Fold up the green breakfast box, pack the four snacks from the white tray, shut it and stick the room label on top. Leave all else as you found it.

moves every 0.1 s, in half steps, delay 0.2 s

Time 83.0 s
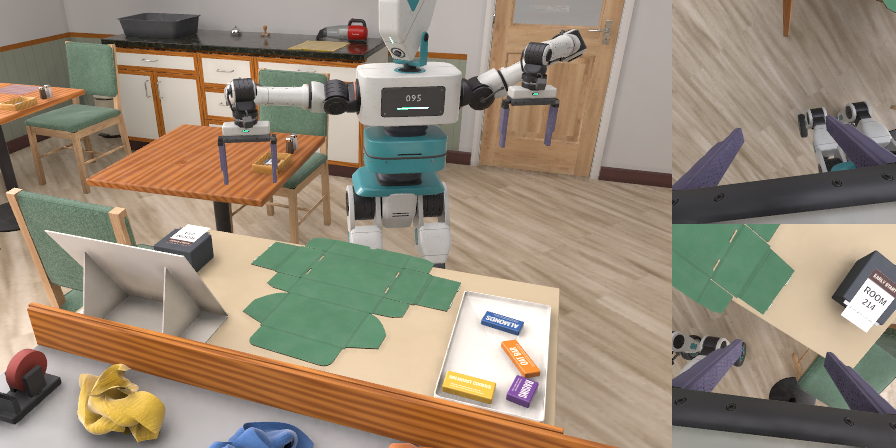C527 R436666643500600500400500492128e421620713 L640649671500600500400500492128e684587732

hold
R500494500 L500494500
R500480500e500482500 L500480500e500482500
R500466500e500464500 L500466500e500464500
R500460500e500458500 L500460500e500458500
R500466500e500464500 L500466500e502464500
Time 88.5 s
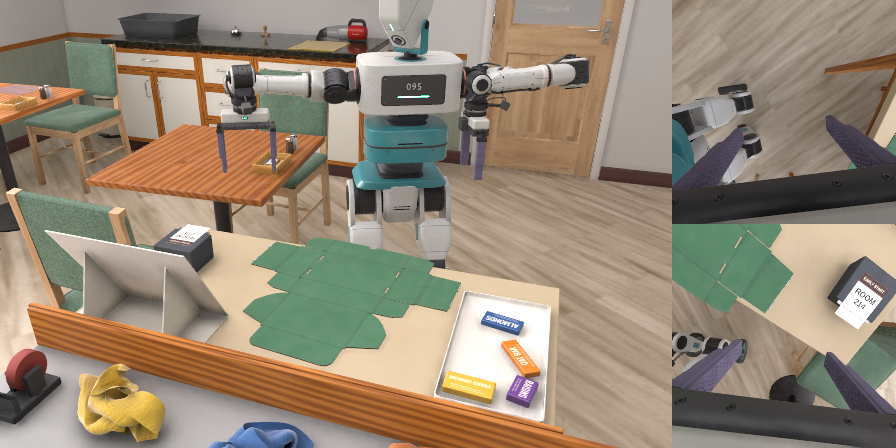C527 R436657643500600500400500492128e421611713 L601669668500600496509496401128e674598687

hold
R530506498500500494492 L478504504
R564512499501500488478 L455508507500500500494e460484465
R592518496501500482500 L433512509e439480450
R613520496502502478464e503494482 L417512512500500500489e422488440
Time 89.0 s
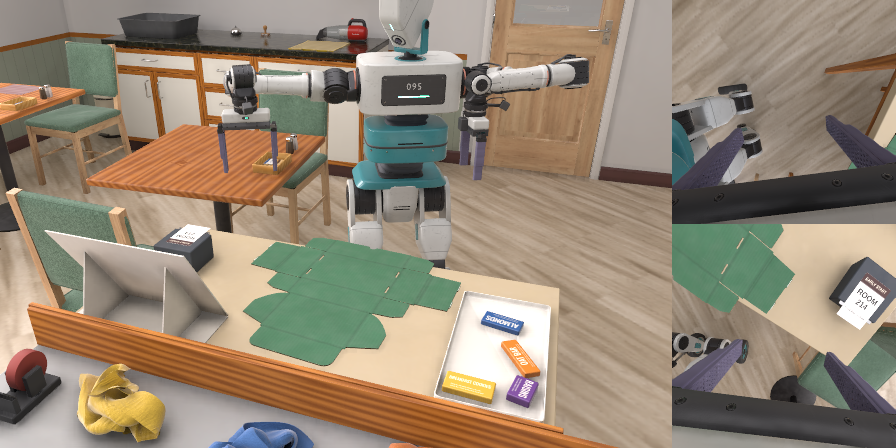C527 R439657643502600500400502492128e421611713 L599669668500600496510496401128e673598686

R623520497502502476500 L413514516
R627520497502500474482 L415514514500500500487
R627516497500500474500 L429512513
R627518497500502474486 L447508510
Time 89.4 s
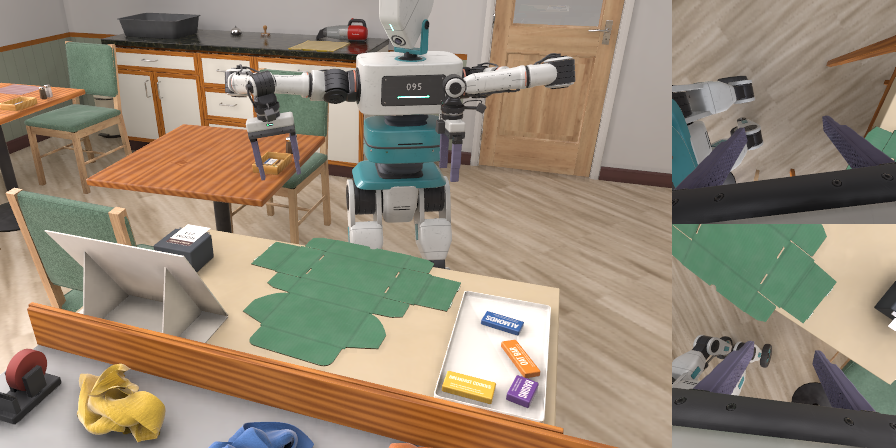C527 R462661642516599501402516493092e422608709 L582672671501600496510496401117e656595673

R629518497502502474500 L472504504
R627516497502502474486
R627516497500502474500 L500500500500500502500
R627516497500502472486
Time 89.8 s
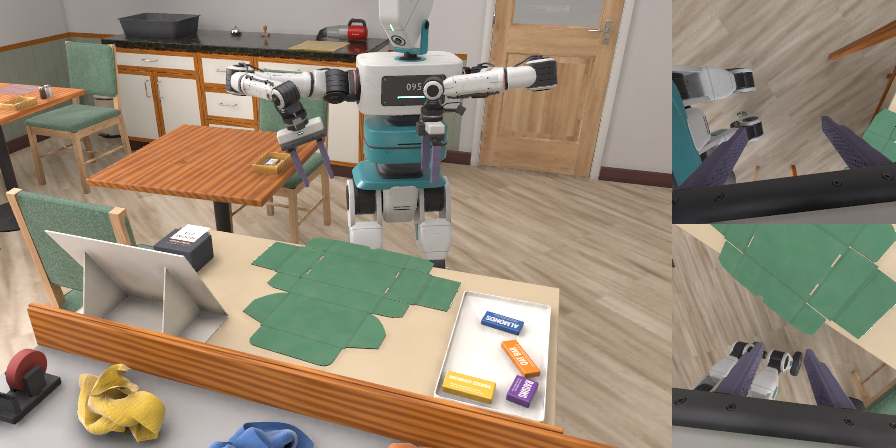C527 R490665642534594503406534494064e425605702 L570674673502600496510496401115e643595667

R625516495500500472500e526490450
R625516495500500474486e532490444
R625516497500502474500e538498441
R625516495500502474487e542504439
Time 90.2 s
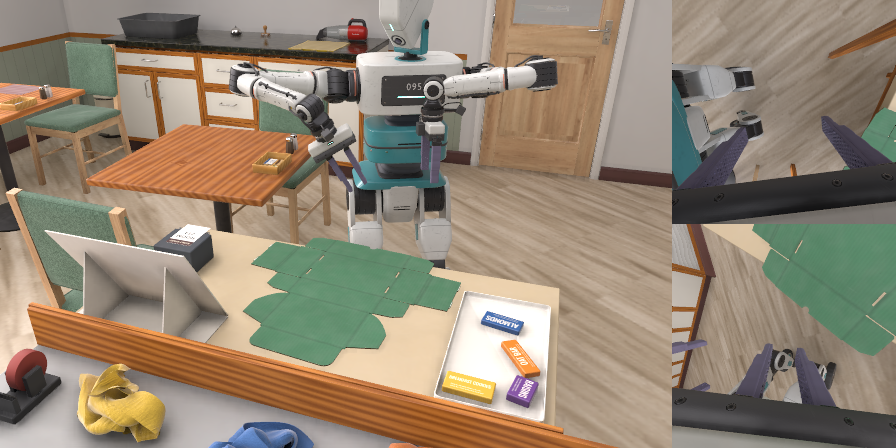C527 R518669641551586503414551495036e430602691 L570674673501600496510496401115e643595667

R625514495500502474500
R621514494500502476492
R601512495500502478500
R574508497499502484500
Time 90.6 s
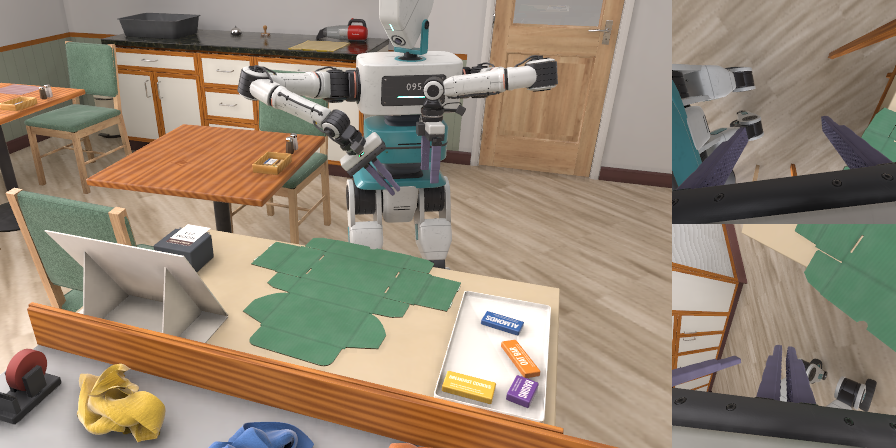C527 R545673640566575504425566496008e440603677 L570674673501600496510496401115e643595667

R540502497499502490500
hold
R500500500500500498500
hold
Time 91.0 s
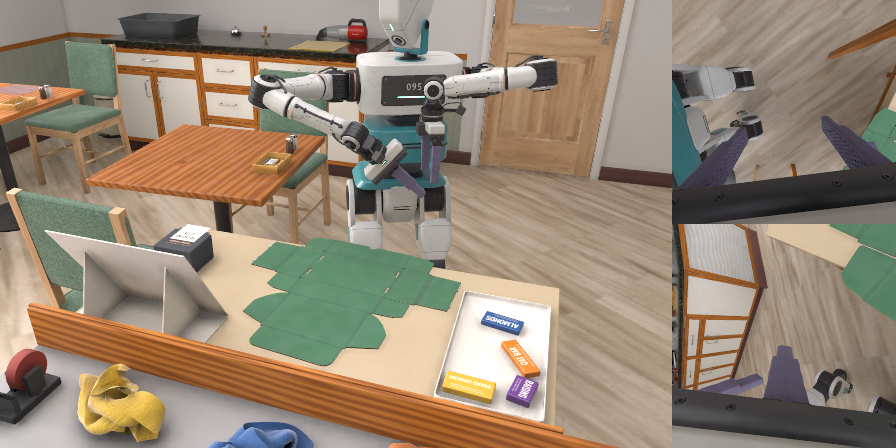C527 R562675640574567503433574497000e447607668 L570674673501600496510496401115e643595667

hold
B501500501
B508500511
B520501528
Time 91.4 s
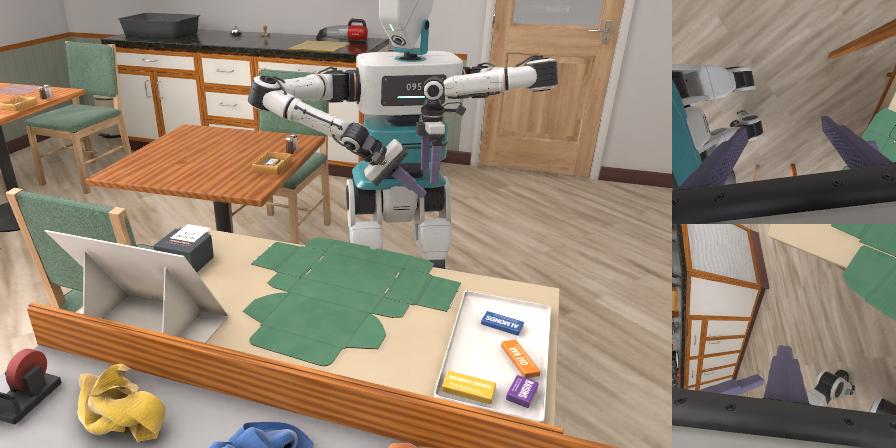C527 R562675640574567503433574497000e447607668 L570674673501600496510496401115e644595667

B531501543
R504504496 B535501548
B530501541
R500498502 B517501524
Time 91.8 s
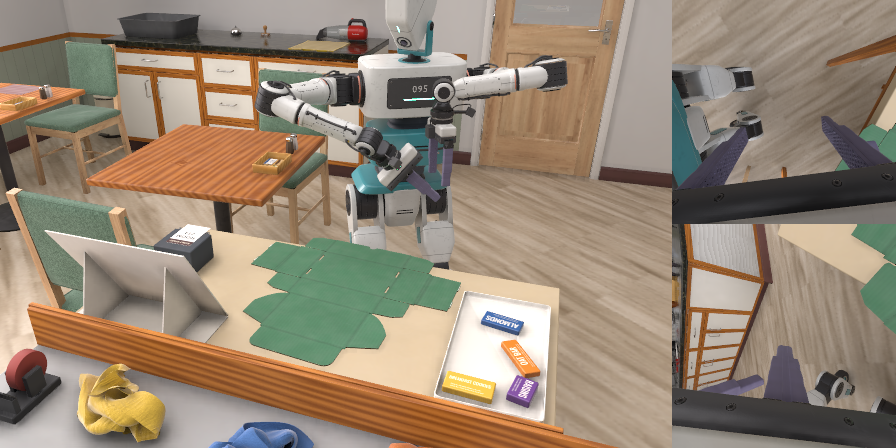C527 R573675631574567510434574491000e454607653 L578674665501600496519495402115e650595666

B506500504
R496496504 B505500487
Re498492502 B512500474
R498502496 L498502496 B521499463
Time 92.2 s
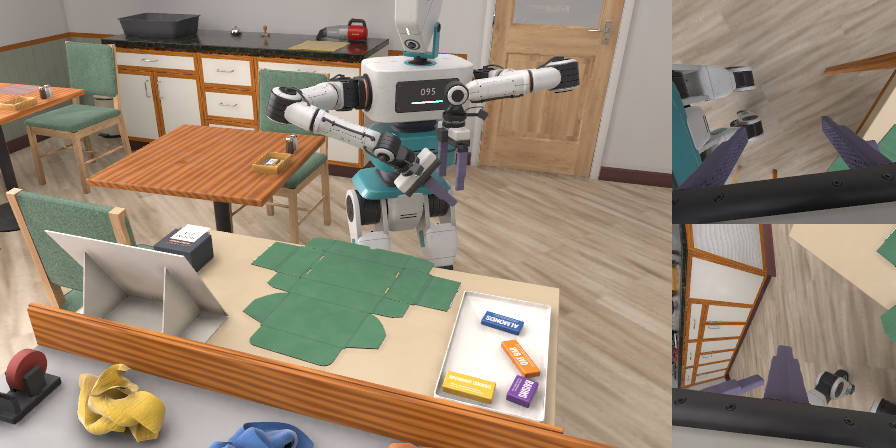C527 R581675625573567515434574487000e463607636 L584674659501600496525496403115e657595665

B528499453
R498502498 B533498444
B537498436
R498502500 B540498430
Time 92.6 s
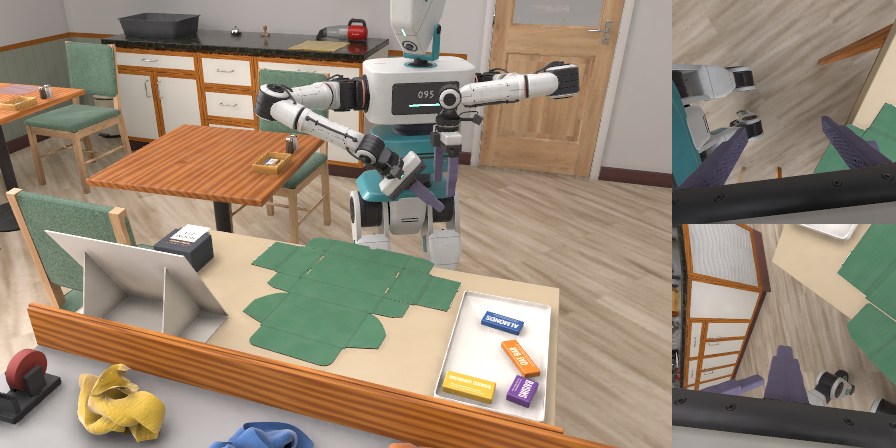C527 R569675613574567505433574495000e455606639 L576674647501600496512495401115e651595647

B542497427
B542497426
B541497427
B539497430
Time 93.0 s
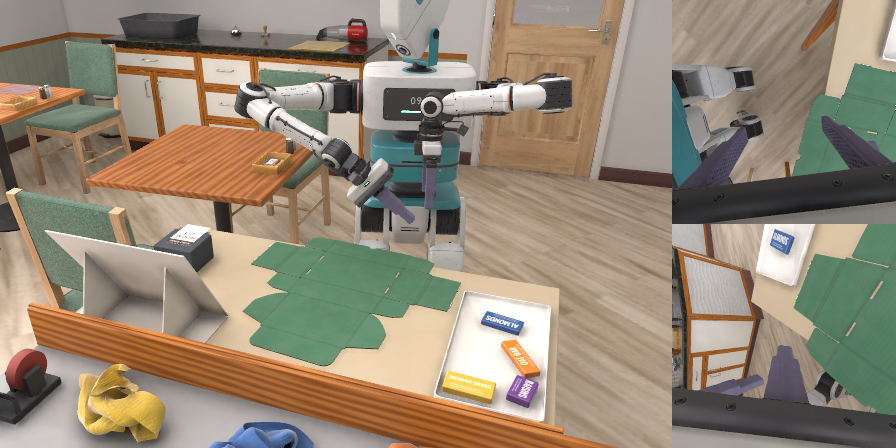C527 R546675596574567489434574510000e441606645 L561674627500600496490496401115e634595612

B537498436
B532498443
B527499452
B521499463
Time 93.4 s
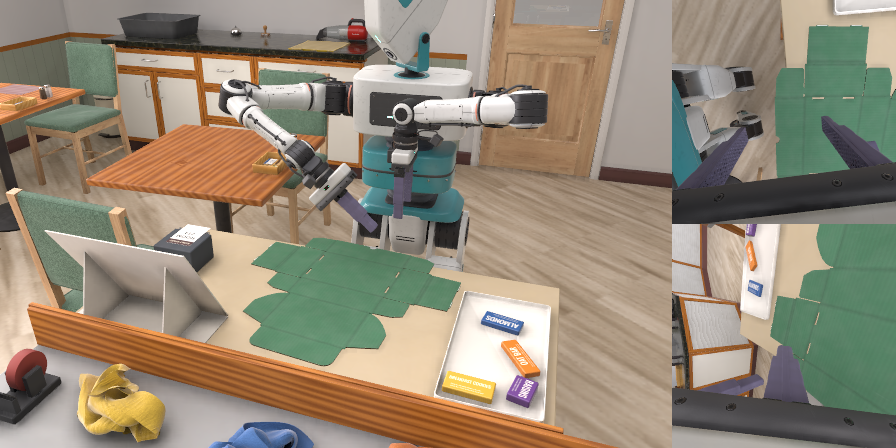C527 R521675585570567474438575524000e428606655 L542674612499600496470496405115e609595581

R502498500 B514500475
L502500500 B507500488
R504498500
hold
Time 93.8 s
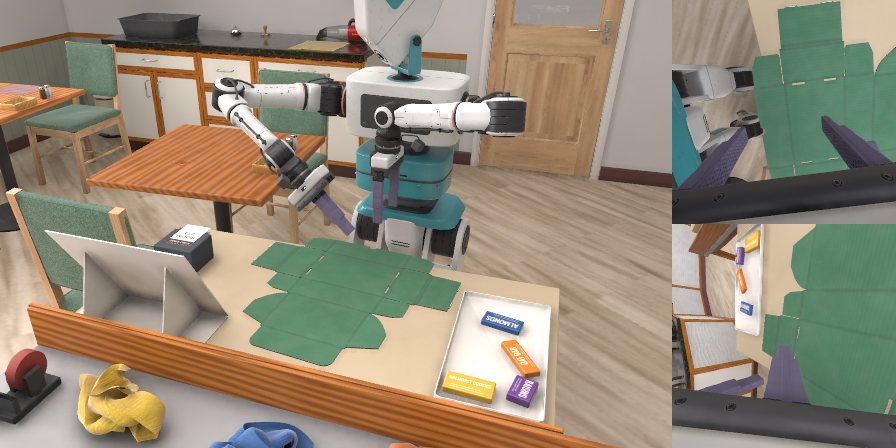C527 R508675581567567467440575530000e422606662 L531674606499600496460496408115e593595566

hold
hold
R498504500 L500504500
R496528502 L498528504
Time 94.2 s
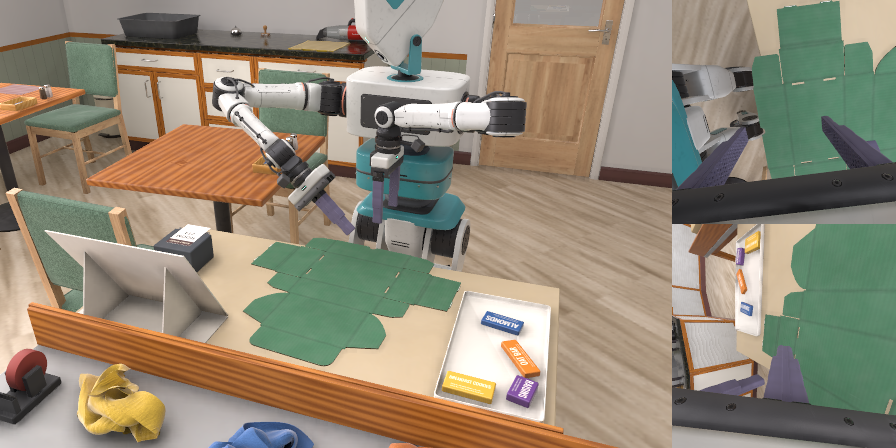C527 R508675581567567467440574530000e422606662 L532674606499600496460496408115e593595566

R490558503 L493558510
R484588503 L489588515
R480608505 L485606517
R480608505500502500500e502560496 L487606517
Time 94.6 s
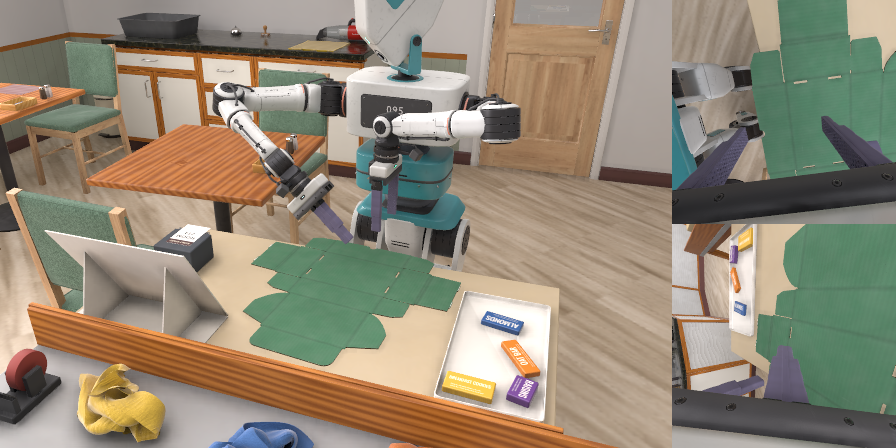C527 R507684582567567467440574530000e421610661 L531683607499600496460496408115e590598565

R482594505e507550492 L489590515500502502500
R490566503 L495552510
R496542502
R500528500 L500500500
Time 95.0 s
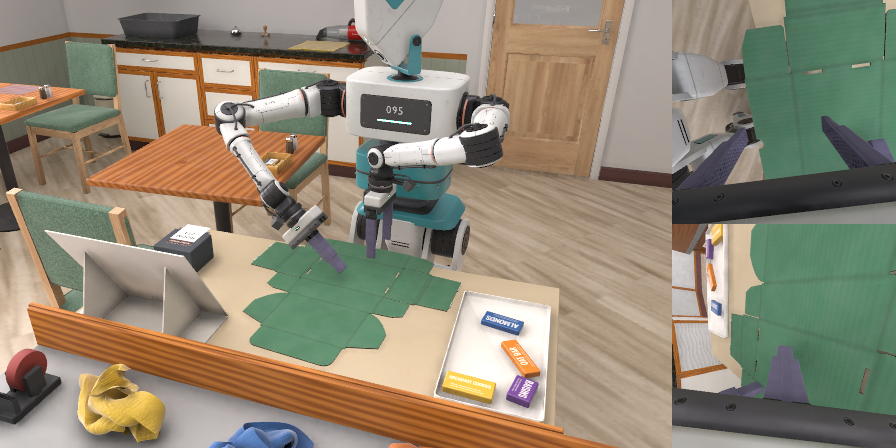C527 R503706583567567467441575530000e422624661 L528704611499600496459496409115e581612565

R500522498
R500518500
hold
hold
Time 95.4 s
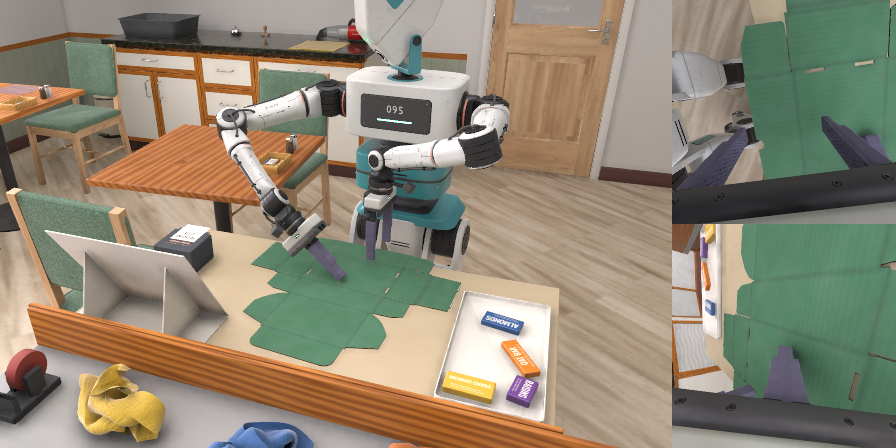C527 R502710583567566466441575529000e422628661 L528705611498600495459495409115e581613565

hold
R500522500 L502518496
R500528500 L504534494
R500528500 L502534494
L499524492
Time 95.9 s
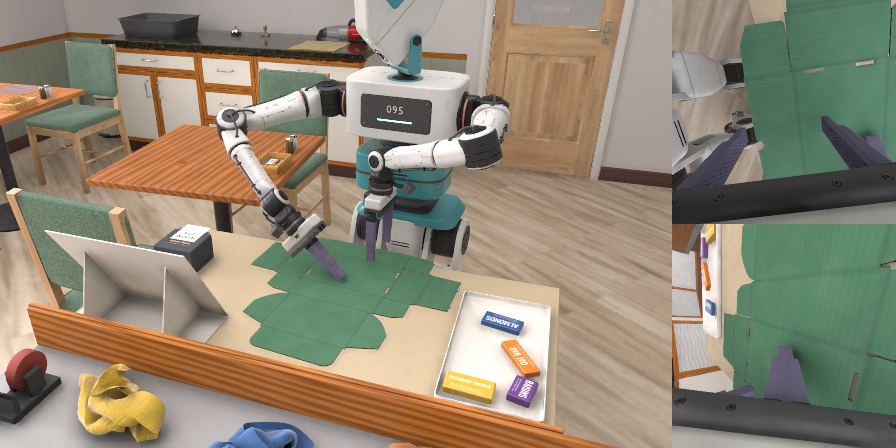C527 R502710583567566466441575529000e422629661 L528706611498600496459495409115e581614565

R502526502 L493512483498500502500
R502526504 L490500475496500504500
R503526508 L488496473494500504500
R505528512 L484492469492500503500
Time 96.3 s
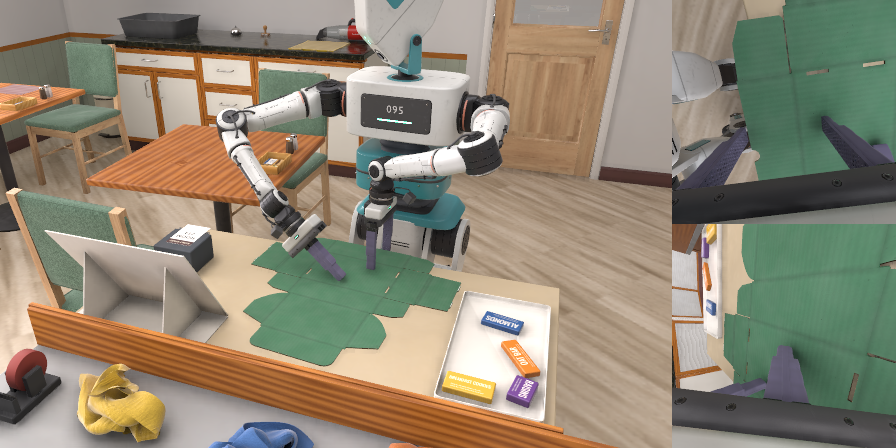C527 R502710583568565466442576529000e422629661 L528712609498600495459494409115e581617565

L484486471
L486478475
L486472477e500472502
L484468477e500470502
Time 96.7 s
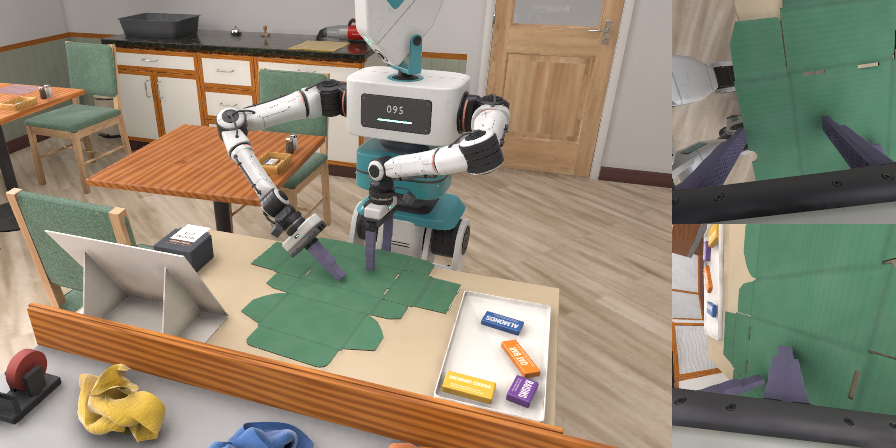C527 R502710582567565464442576529000e422629662 L528711607498600493458493409117e582616565

L484466475e506474500
L482464471e512478499
L480466467
R507528513 L482474473
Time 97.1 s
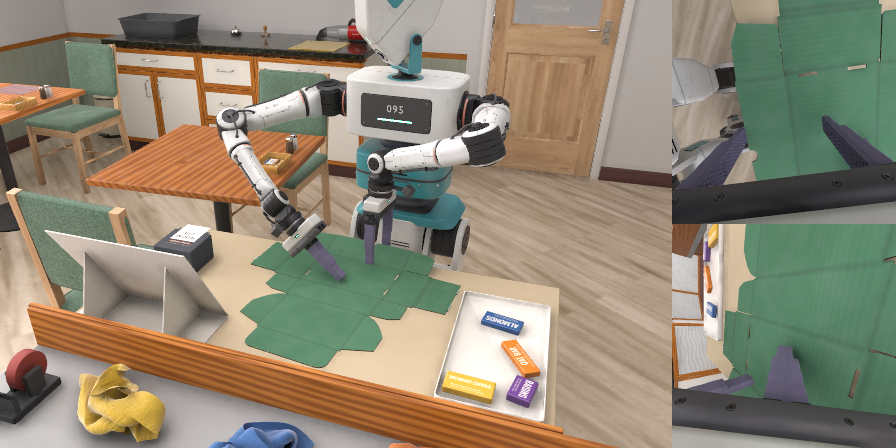C527 R502710582567565463441576528000e422629662 L527704606498600493458493410117e582611565

R505528508 L498492504494496506500
R504528506 L511512537492496505500
R504528504 L515530539492498505500
L511538521490500505500
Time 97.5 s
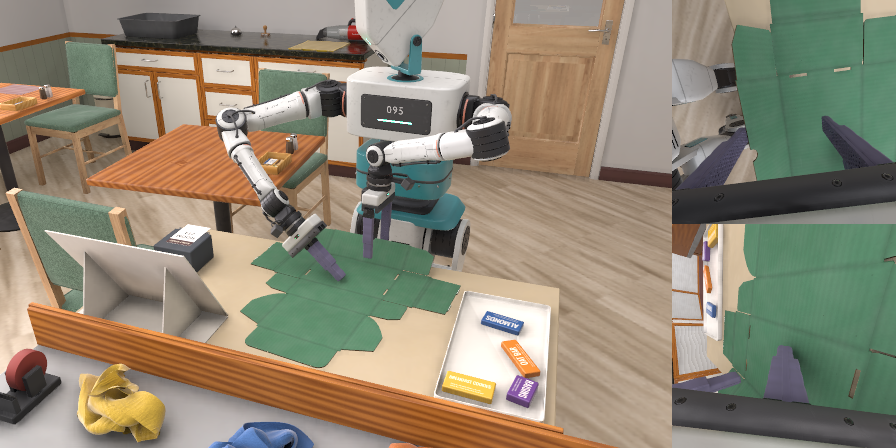C527 R502710582567565464442576529000e422629661 L526699604497600492459492409115e584608565

R502528504 L504534504488500505500
L498524496488500505500
L495510490490500505500
L493498485494500504500
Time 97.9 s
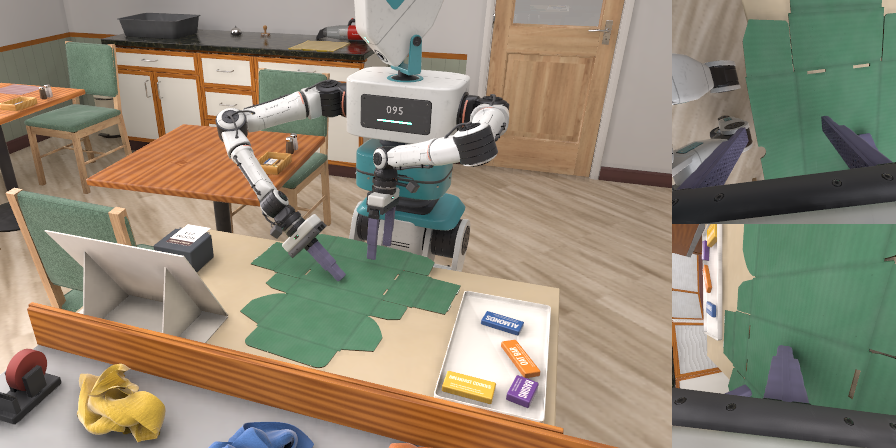C527 R502710582567565465442576529000e422630661 L528706610493598484460482410115e577612566

L493486483496500502500
L493478483
L493472483
L491470479
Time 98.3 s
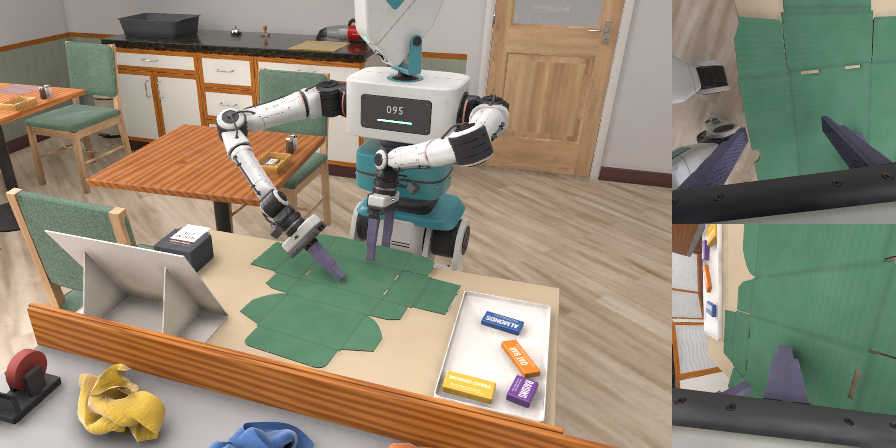C527 R502710582567565465442576529000e422630661 L527706608490597478460476412115e576612567

L490470475502500500500e518472497
L488472469502498500500
L486476465502498498500
L483480461502500498500
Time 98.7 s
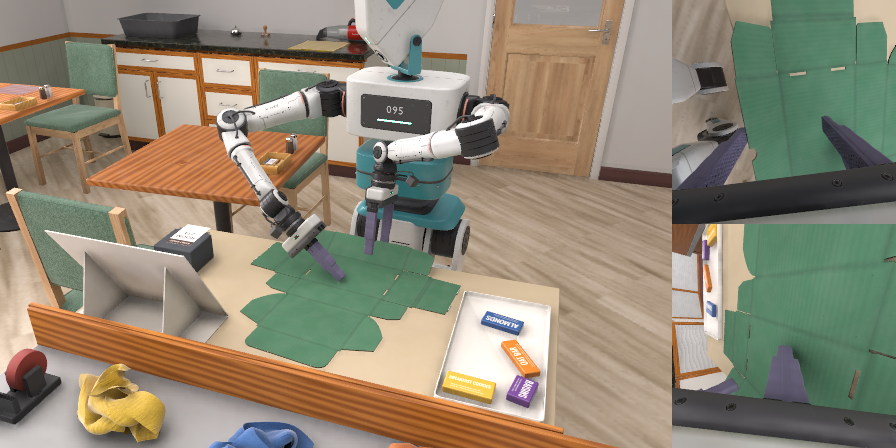C527 R502710582567565465442576529000e422630661 L526700605490597479460477411116e579607566

L481484457502500498500
L481492455506498498500
L481502457515498493500
L481508457523500490500
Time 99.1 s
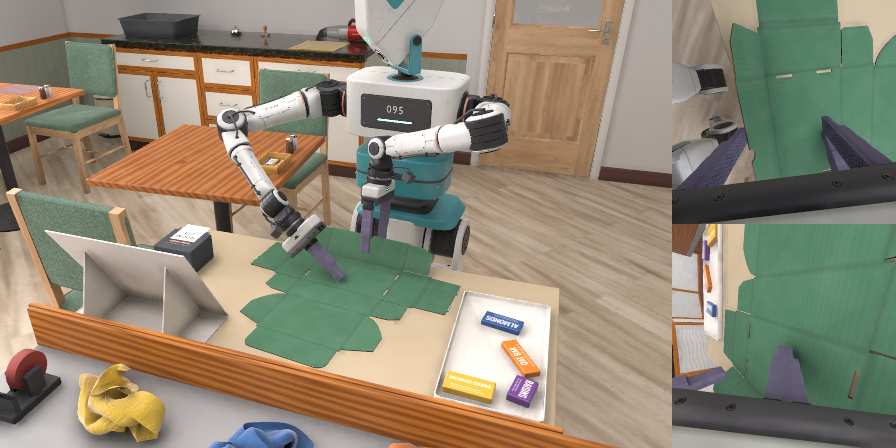C527 R502710582567565465442576529000e422630661 L523695598493598483459482411116e584604565

L479510452517500493500
L477512450
L477520450
L479528452
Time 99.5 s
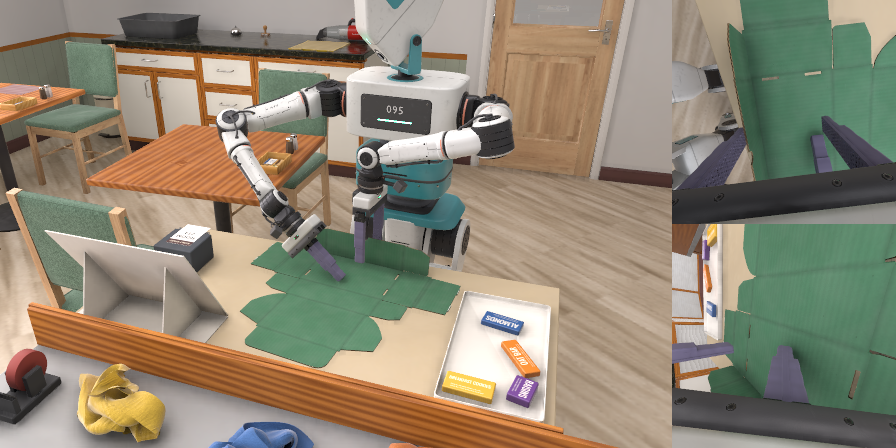C527 R502710582567565465442576529000e422630661 L520695590499600497459496409115e587607564

L483536459
L486542465
L490544475
L491546479
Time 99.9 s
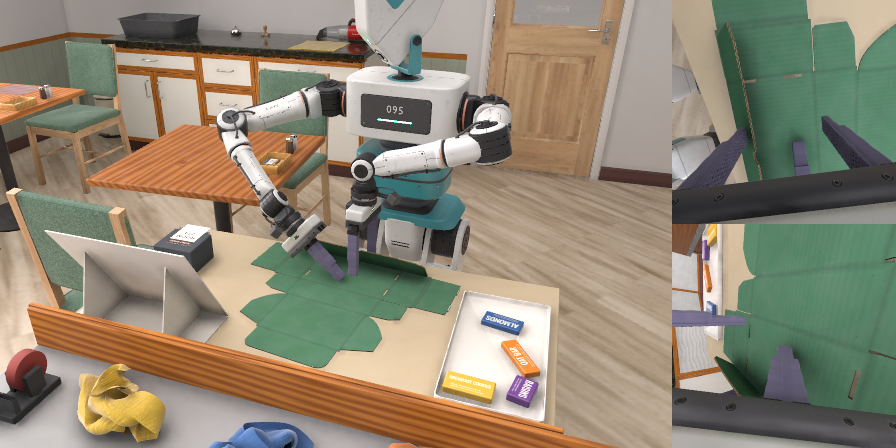C527 R502710582567565465442576529000e422630661 L515700581499600497459497409115e586611564

L493552481
L495552484
L497548486
hold
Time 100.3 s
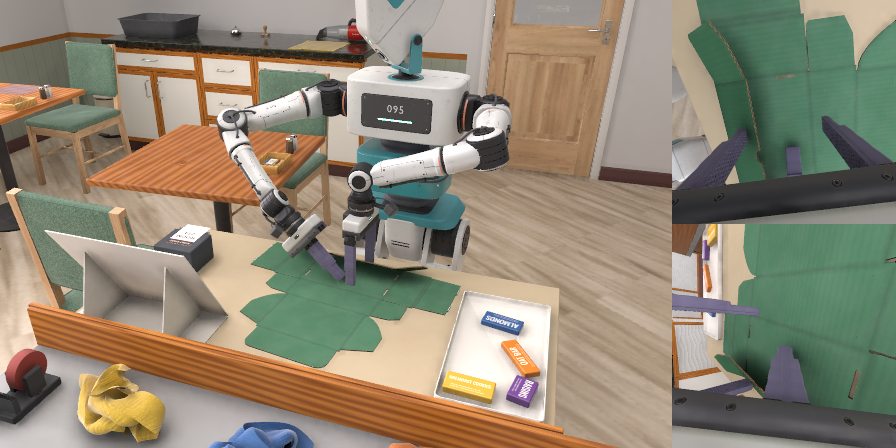C527 R502710582567565465441576529000e422630661 L514704578500600501458501409116e584614564

hold
hold
L499538490
L499532492
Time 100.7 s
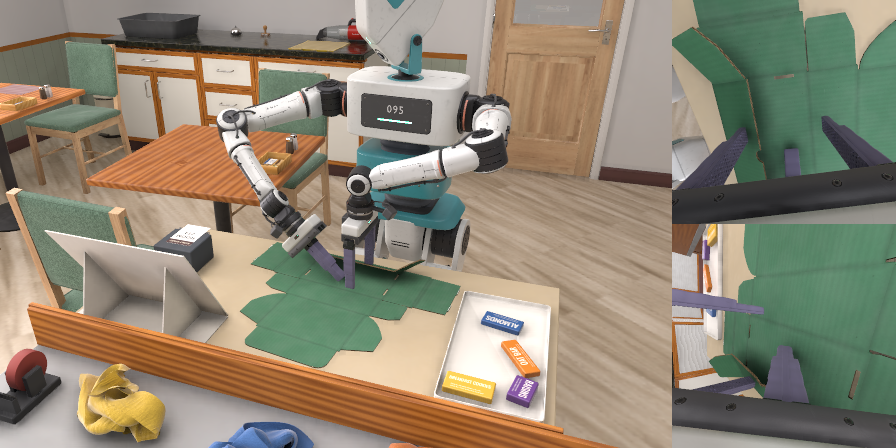C527 R502710582567565465442576529000e422630661 L514705578500600502458502409115e584615564

L502504498
L506470506e510464499
L511448521
L516434535
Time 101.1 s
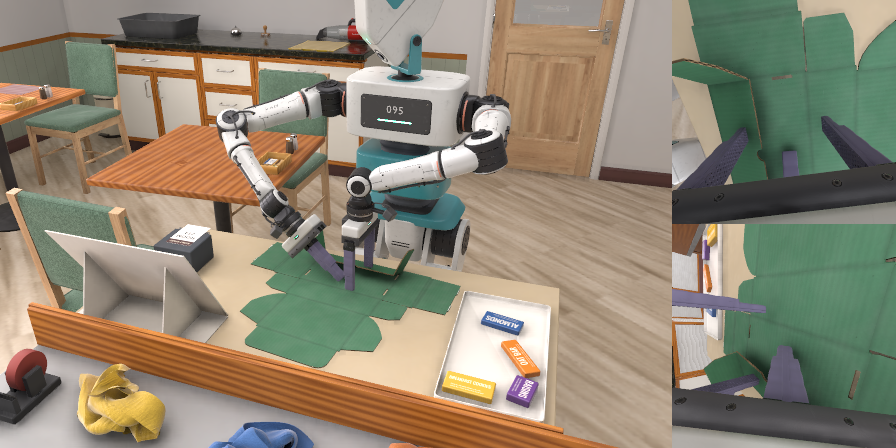C527 R502710582567565465442576529000e422630661 L514706578500600499459499409115e584615564

L521432544
L521438544
L512464527
L503490508
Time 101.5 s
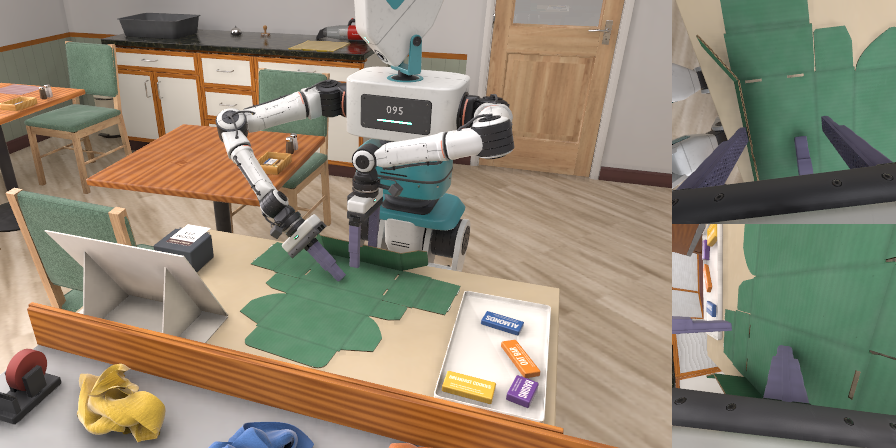C527 R502710582567565465442576529000e422630661 L517692585498600496459496409115e587605564

hold
hold
hold
hold
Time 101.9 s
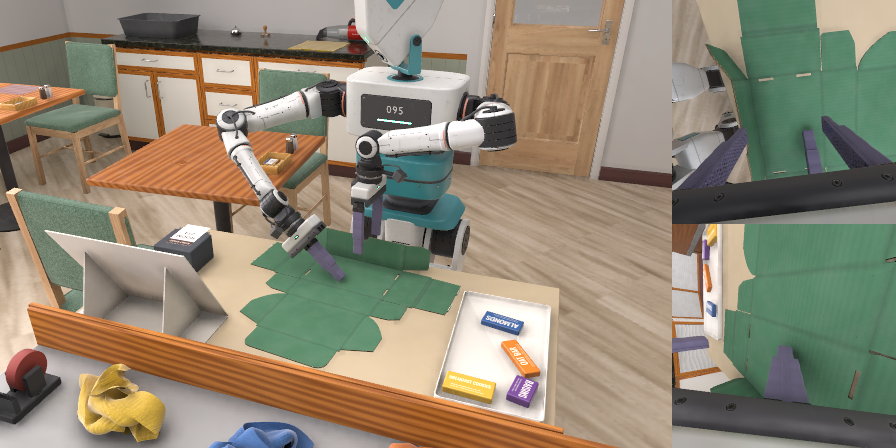C527 R502710582567565465442576529000e422630661 L519687589498600496459495409115e588602565

L498504496
hold
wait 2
R502514502 L503506484500514500500
R500498500506502504510 L506508468500532500496
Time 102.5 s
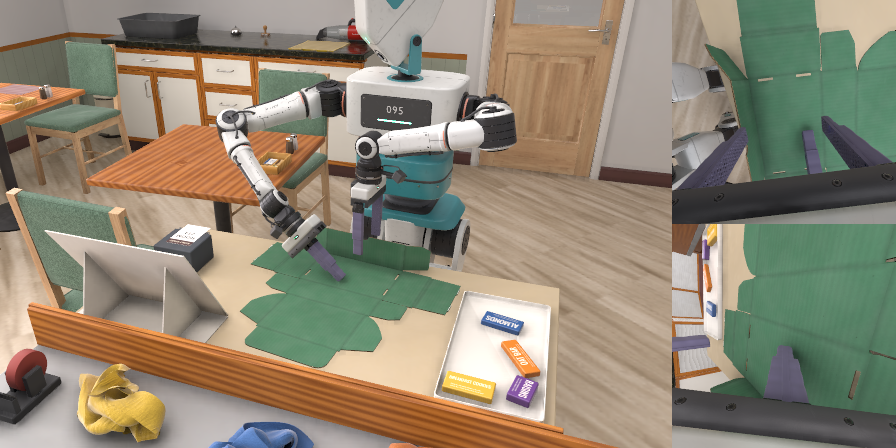C527 R502710582567565465442576529000e422630661 L519687588498600496459495409115e588603565

R496478496506502506507 L509510455502546500500
R486456493503502508522e499442488 L512510447500556500494
R465458491509502519500e501424480 L514510443500562500500
R443474490516500529533 L514510441500564500500
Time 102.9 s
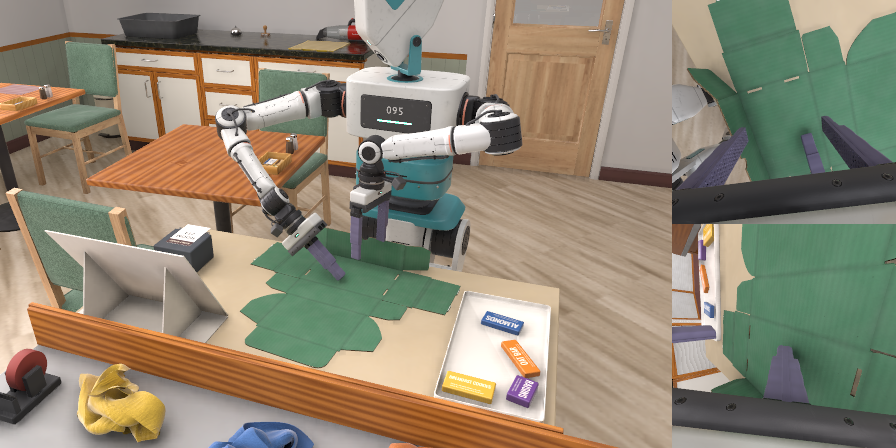C527 R502708582565567466440574531000e422626660 L520689582497600497440496420112e592605563

R432488491520498535500 L514512441500562500500
R428496493519498537540 L514512443498562500496
R426500495519498537540e520466469 L514512443498564500500
R426500495519498537539e520478469 L514510441500564500497
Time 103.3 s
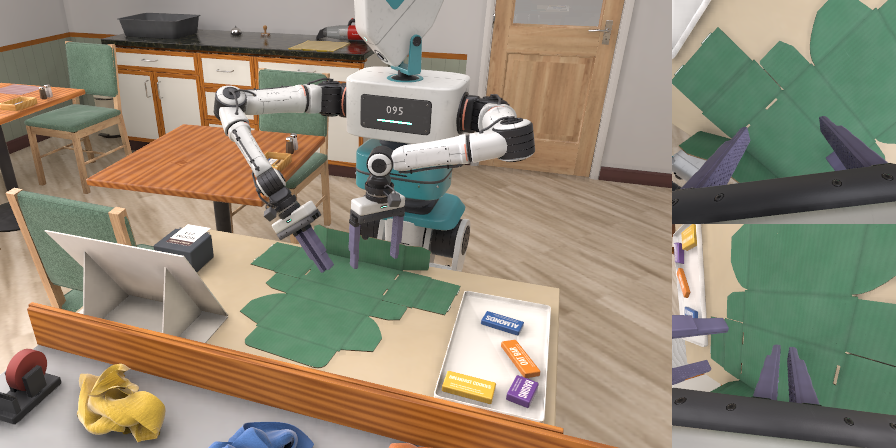C527 R491701580551582473427558538023e424610655 L523691569496600499410496456109e599608562

R426500495519496539500 L514510441500562500500
R428500495519496537516e529478462 L514514443498562500500
R432504495518498535500e524496466 L514524443498562500500
R442510496514498529500e520508469 L512534447498558500500
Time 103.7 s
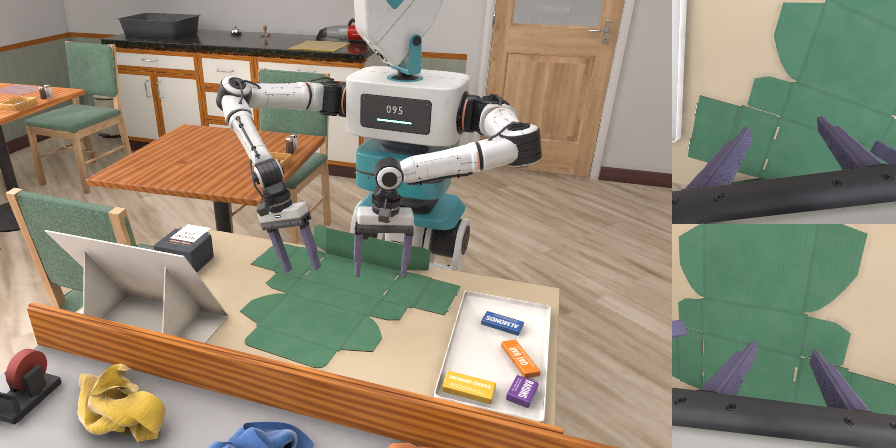C527 R474701579525596487414529543083e429603648 L526693556496600501400496503102e603611562

R466518498509498519500e514514477 L508548467500538500500
R488524499503500508500e507514486 L503554486500516500497
R498518500e505506492 L500536496498504500497
Re500502500 L500512500498500500497
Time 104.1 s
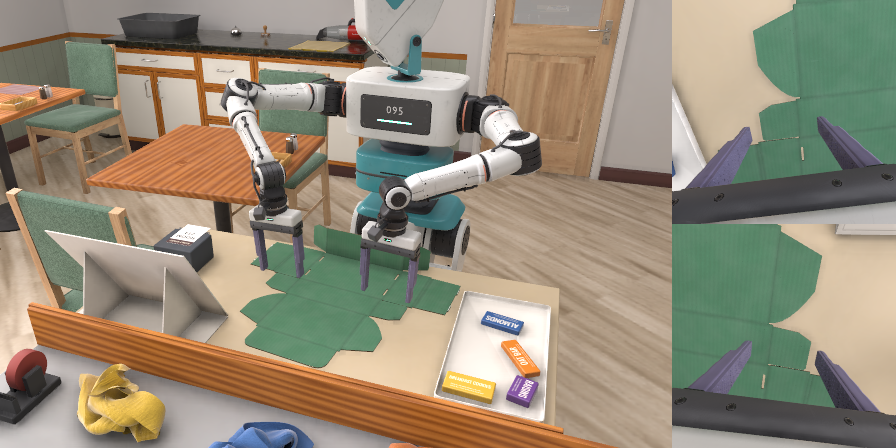C527 R462703578505600498410505543099e433603642 L529701546496600503409495542102e603616562

hold
L500500500
hold
hold
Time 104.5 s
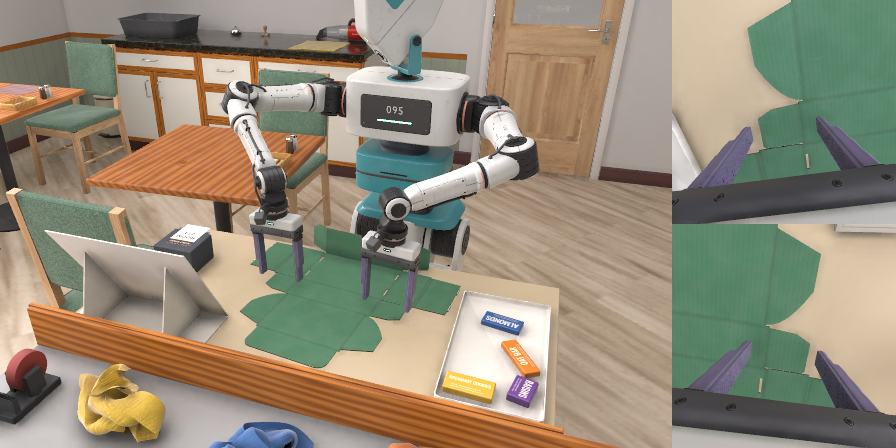C527 R462705578504600498410504543099e433604641 L529705545496600502410496544099e602618562

hold
hold
L500498500
hold
L500498502
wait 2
